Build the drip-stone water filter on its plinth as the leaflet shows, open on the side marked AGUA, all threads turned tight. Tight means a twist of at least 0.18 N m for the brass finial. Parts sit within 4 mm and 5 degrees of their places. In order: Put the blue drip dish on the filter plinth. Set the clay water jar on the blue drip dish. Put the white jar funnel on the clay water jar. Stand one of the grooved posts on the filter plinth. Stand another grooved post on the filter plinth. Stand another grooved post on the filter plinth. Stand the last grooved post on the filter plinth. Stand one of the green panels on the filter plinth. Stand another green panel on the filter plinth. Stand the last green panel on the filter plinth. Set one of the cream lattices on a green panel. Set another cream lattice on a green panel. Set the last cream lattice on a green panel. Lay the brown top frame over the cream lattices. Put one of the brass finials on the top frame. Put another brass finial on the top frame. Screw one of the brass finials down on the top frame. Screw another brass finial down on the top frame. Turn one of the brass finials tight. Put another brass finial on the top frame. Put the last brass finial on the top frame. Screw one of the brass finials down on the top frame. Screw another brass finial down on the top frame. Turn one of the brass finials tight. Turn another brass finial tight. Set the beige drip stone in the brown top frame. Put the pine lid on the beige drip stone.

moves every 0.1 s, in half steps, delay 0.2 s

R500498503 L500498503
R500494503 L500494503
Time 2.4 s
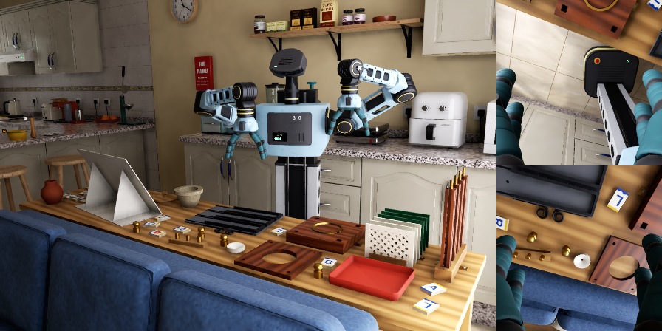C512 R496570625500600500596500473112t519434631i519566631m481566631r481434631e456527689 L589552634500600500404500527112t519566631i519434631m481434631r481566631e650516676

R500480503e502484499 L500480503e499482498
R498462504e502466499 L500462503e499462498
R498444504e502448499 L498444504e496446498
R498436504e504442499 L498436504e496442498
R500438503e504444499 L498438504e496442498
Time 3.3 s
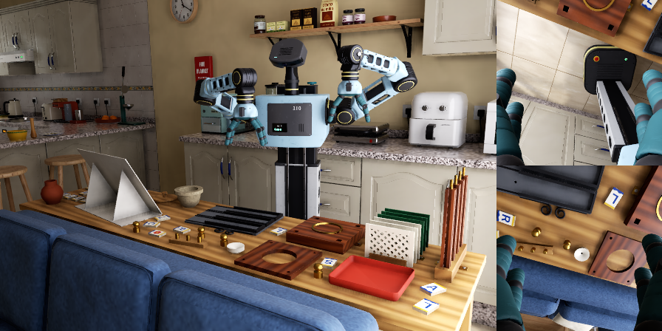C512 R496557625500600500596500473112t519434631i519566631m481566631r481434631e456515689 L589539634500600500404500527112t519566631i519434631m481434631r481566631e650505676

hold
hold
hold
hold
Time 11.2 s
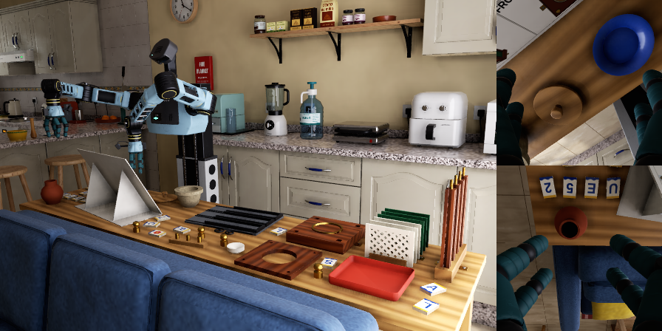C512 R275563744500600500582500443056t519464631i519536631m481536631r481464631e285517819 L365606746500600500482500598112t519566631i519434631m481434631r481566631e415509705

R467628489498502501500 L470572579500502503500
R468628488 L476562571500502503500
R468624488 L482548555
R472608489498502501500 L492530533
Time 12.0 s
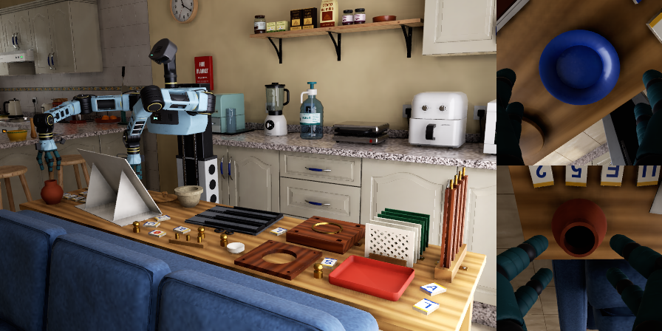C512 R264601740501600501581500442056t519464631i519536631m481536631r481464631e284531812 L357623764500600500483500599112t519566631i519434631m481434631r481566631e396523717

hold
hold
R504516499498500501500 L501516502500502500500e502528493
R503534497 L501534502e504552489
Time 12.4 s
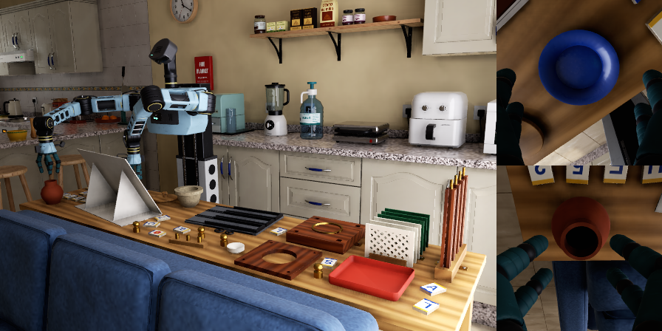C512 R263603740500600500581500442056t519464631i519536631m481536631r481464631e284533812 L357623764500600500483500599112t519566631i519434631m481434631r481566631e396523717

R503550497e504514486 L503552503e505574490
R502556499 L504560502e506578492
R503554500 L503558500e509578495
R504548502 L503550500e512570495
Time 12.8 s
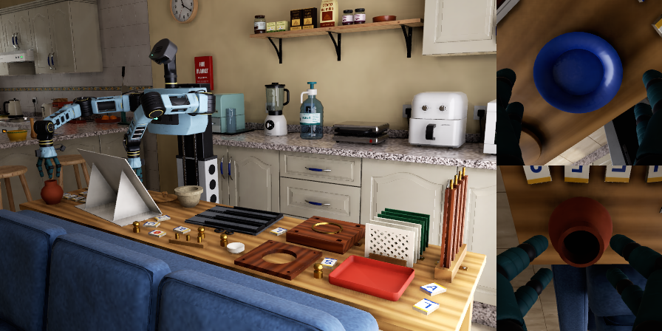C512 R263608739500600500581500442056t519464631i519536631m481536631r481464631e285534811 L357628764500600500484500599112t519566631i519434631m481434631r481566631e397529715

R504530502 L503532500
R504516502
R503504500498500501500
Rt500506500i500494500m500494500r500506500 Lt500494500i500506500m500506500r500494500
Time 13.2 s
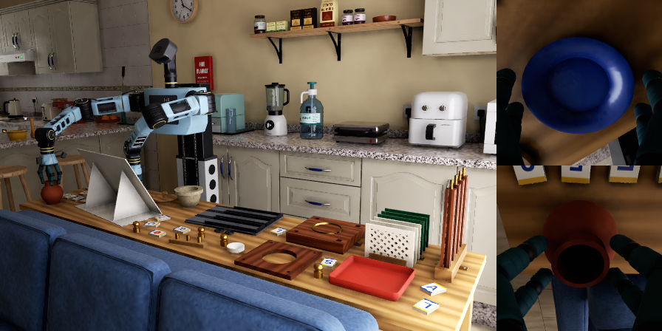C512 R264617739500600500581500442056t519464631i519536631m481536631r481464631e285537809 L357637764501600500484500599112t519566631i519434631m481434631r481566631e398541715

Rt500512500i500488500m500488500r500512500 L504500502t500488500i500512500m500512500r500488500e505506496
Rt500512500i500488500m500488500r500512500 Lt500488500i500512500m500512500r500488500e506516498
Rt500505500i500495500m500495500r500505500 L503500500t500498500i500504501m500504501r500496501
Rt500506498i500489497m500488497r500510497 Lt500490503i500519504m500518504r500482504
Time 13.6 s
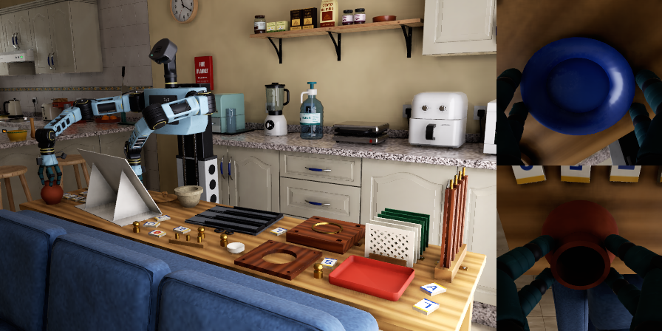C512 R264617739500600499581500442045t519470631i519531631m481531631r481469631e285537809 L357637764500600500484500599104t519560631i519440631m481440631r481560631e398541714

Rt500516494i500473490m500472490r500526490 Lt500477503i500538502m500537502r500463502
Rt500526488i500460479m500459479r500539480 Lt500469501i500549497m500548497r500451497
Rt500525489 Lr500451496
Rr500538481 Lm500547496
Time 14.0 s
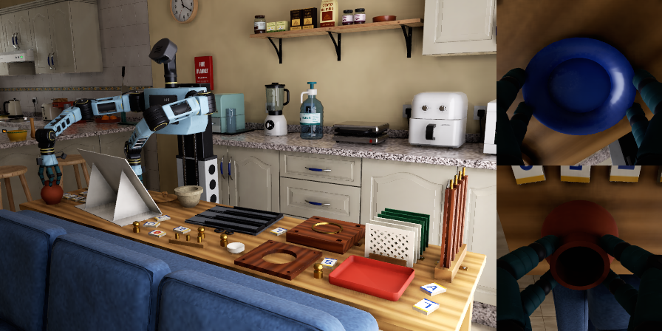C512 R264618739500600499581500442035t519475630i519526631m481527631r481474630e285537809 L357637764500600500484500599095t519555632i519444632m481445633r481556632e399543714

Rt499523491i500462481 Li500549496
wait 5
R503494500
hold
hold
hold
R504472502500498500500 L503478500
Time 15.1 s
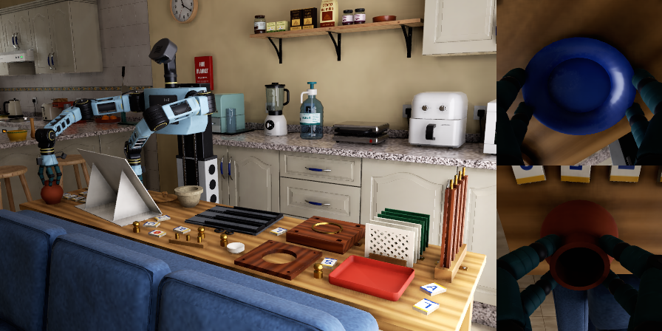C512 R264617739500600499581500442033t520476629i519525630m481526631r481475630e285537809 L357637764500600500484500599094t519554632i519444632m481445633r481556632e399543714

R508444503503496500500 L502450499500502500500
R525412510501490502500 L502414493500508500500
R545392519500484500500 L503388485500514500500e517436474
R568388526500480500500 L502376472500518500500
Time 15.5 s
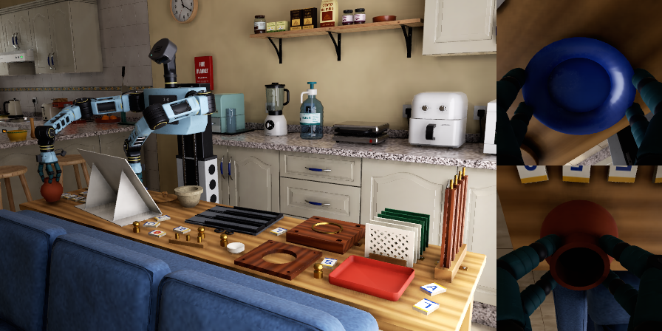C512 R264612739500600500582500443033t520476629i519525630m481526631r481475630e285536810 L357633764500600500485500599094t519554632i519444632m481445633r481556632e400541713

R584394533502478499500 L500372460500520500500
R595406537502478499500 L498376446500522500500
R601412540502476499500 L498382436500522500500e552436466
R605416542502476499500 L497386426500522500500e555442469
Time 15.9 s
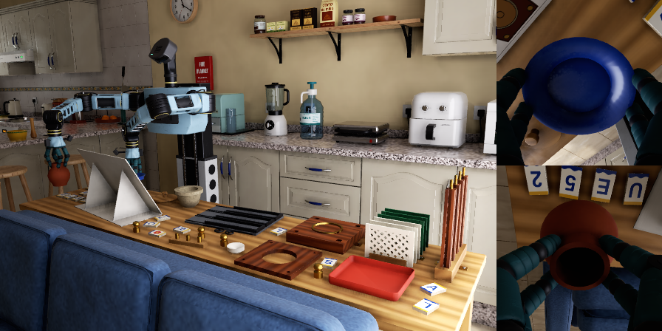C512 R275595744499600499588500453033t520476629i519525630m481526631r481475630e283528818 L357613759500600500495500600094t519554632i519444632m481445633r481556632e404530708

R608418542502478499500 L496390422500520500500e554448474
R609418543502478499500 L496390419499520498500e556456476
R609420543502478499500 L496394419499520498500e552460481
R609420543503476497500 L498406428499518498500e544468486
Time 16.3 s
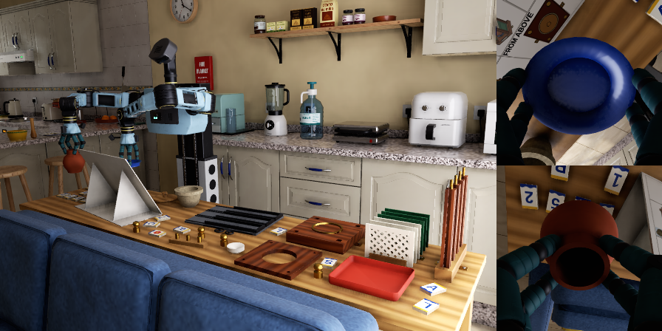C512 R291581750499600499593500464033t520476629i519525630m481526631r481475630e283524826 L356594747499600500507500600094t519554632i519444632m481445633r481556632e414520702

R605422542503478497500i501462480m501460479r501538480 L497426442500514500500e532476491
R592430537503480497500i501462480m501460479r501538480 L500454463
R574444531502484499500i501462480m501460479r501538480 L500476482500504500500
R548466519i501462480m501460479r501538480
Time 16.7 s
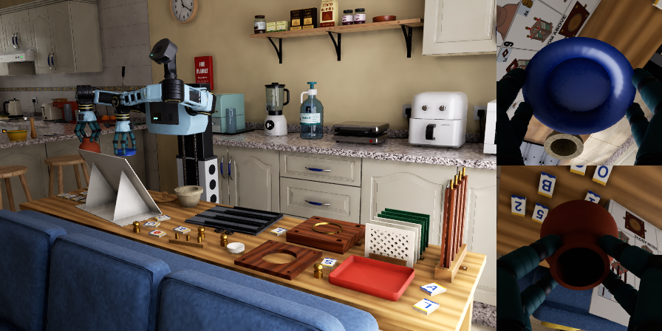C512 R309568757499600499597500476033t520476629i519525630m481526631r481475630e284521830 L355579735499600500517500599094t520554632i519444632m481445633r481556632e422514699

R525482510i501462480m501460479r501538480 Lt498470500i501549496m501547496r501451496
R511492504502498499500t498522492i501462481m501460479r501538481 L503498500i501549496m501547496r501451496
Ri501462481m501460479r501538481 Li501549496m501547496r501451496
Ri501462481m501460479r501538481 Li501549496m501547496r501451496
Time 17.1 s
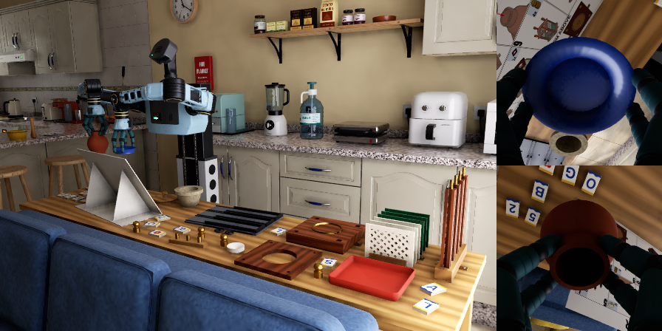C512 R316563760500600499598500482033t520476629i519525630m481526631r481475630e284518829 L355577734500600500518500598094t519554632i519444632m481445633r481556632e423513699

Ri501462481m501460479r501538480 Li501549496m501547496r501451496
Ri501462481m501460479r501538480 Li501549496m501547496r501452496
Ri502462481m501460479r502538480 Li501549496m501547496r501452496
R503500500i502462481m502460479r502538480 L504498502i501549496m501547496r501452496
Ri502462481m502460479r502538480 Li501549496m502547496r501452496
Ri502462481m502460479r502538480 Li502549496m502547496r502452496
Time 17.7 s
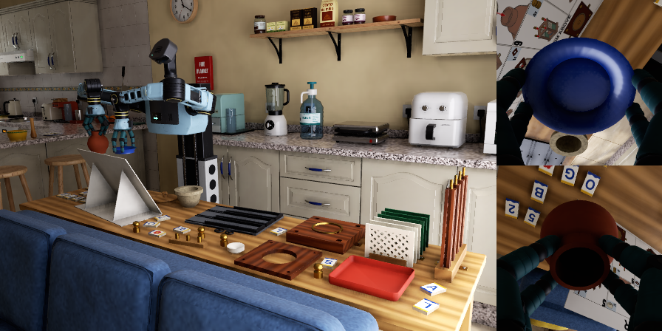C512 R316563760500600500598500482033t519476630i519525630m481526631r481475630e284518829 L355577734500600500518500598094t519554632i519444632m481445633r481556632e423513699

Ri502462481m502460479r502538480 Li502549496m502547496r502452496
Ri502462481m502460479r502538480 Li502549496m502547496r502452496
Ri502462481m502460479r502538480 Li502549496m502547496r502452496
Ri502462481m502460479r502538480 Li502549496m502547496r502452496
Ri502462481m502460479r502538481 Li502549496m502547496r502451496 B500502501
Ri502462481m502460479r502538481 Li502549496m502547496r502451496 B499508502
R506496500i502462481m502460479r502538481 Li502549496m502547496r502452496 B498518504
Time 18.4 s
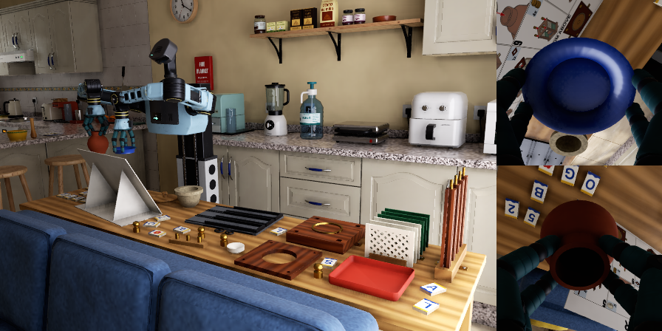C512 R316563760500600500598500482033t519476630i519525630m481526631r481475630e284518829 L355577734500600500518500598094t519554632i519444632m481445633r481556632e423513699

Ri502462481m502460479r502538481 L509498498500500500500i502549496m502547496r502452496 B497528506
Ri502462481m502460479r502538481 Li502549496m502547496r502452496 B497537508
Ri502462481m502460479r502538481 Li502549496m502547496r502452496 B496545510
Ri502462481m502460479r502538481 Li502549496m502547496r502452496 B495552512
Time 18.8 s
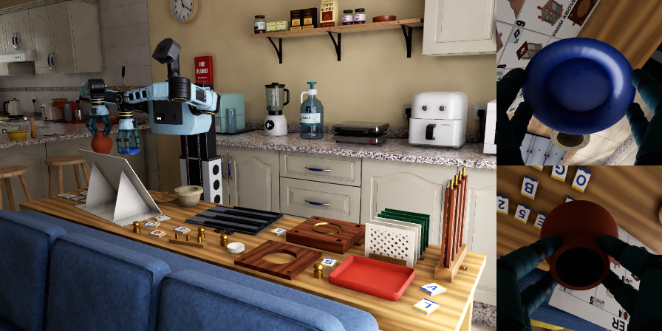C512 R324563755500600500599500483033t519476630i519525630m481526631r481475630e290518824 L364577729500600500516500599094t519554632i519444632m481445633r481556632e431513695

Ri502462481m502460479r502538481 Li502549496m502547496r502452496 B494558513
Ri502462481m502460479r502538481 Li502549496m502547496r502452496 B493563514
Ri502462481m502460479r502538481 Li502549496m502547496r502452496 B493567515
Ri502462481m502460479r502538481 Li502549496m502547496r502452496 B493569516
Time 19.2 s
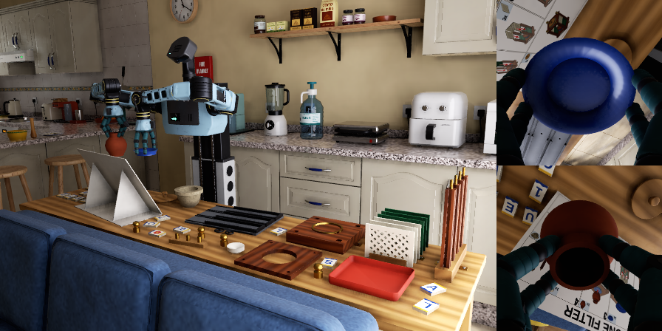C512 R346563741500600500599500487033t519476630i519525630m481526631r481475630e308518810 L387577716500600500513500599094t519554632i519444632m481445633r481556632e453513686

Ri502462481m502460479r502538480 Li502549496m502547496r502452496 B493571516
Ri502462481m502460479r502538480 L501500502i502549496m502547496r502452496 B493570516
Ri502462481m502460479r502538480 Li502549496m502547496r502452496 B493568515
Ri502462481m502460479r502538481 Li502549496m502547496r502452496 B493565515
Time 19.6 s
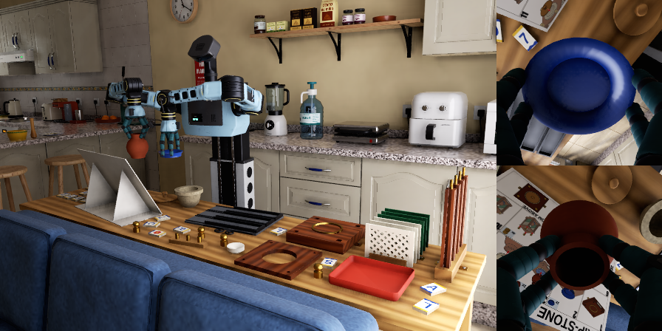C512 R376563724500600500600500492033t519476630i519525630m481526631r481475630e334518792 L418577701500600500508500600094t519554632i519444632m481445633r481556632e484513674

Ri502462481m502460479r502538481 Li502549496m502547496r502452496 B493561514
Ri502462481m502460479r502538481 Li502549496m502547496r502452496 B494555513
Ri502462481m502460479r502538480 Li502549496m502547496r502452496 B495548511
Ri502462481m502460479r502538480 Li502549496m502547496r502452496 B496540509
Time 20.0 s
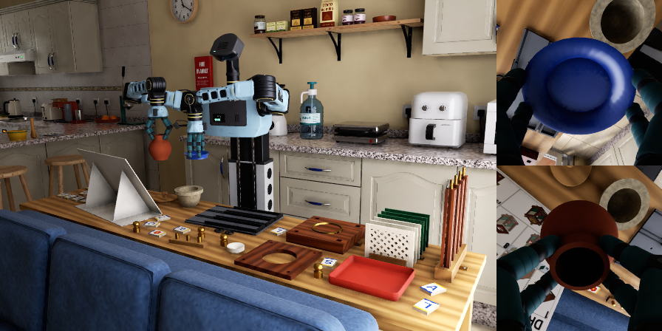C512 R404563710500600500600500496033t519476630i519525630m481526631r481475630e360518775 L447578689500600500504500600094t519554632i519444632m481445633r481556632e515513665

Ri502462481m502460479r502538481 Li502549496m502547496r502452496 B497532507
Ri502462481m502460479r502538481 Li502549496m502547496r502452496 B498523505
Ri502462481m502460478r502538480 Li502549496m502547496r502452496 B499513503
Ri502462481m502460478r502538480 Li502549496m502547496r502452496 B500506501
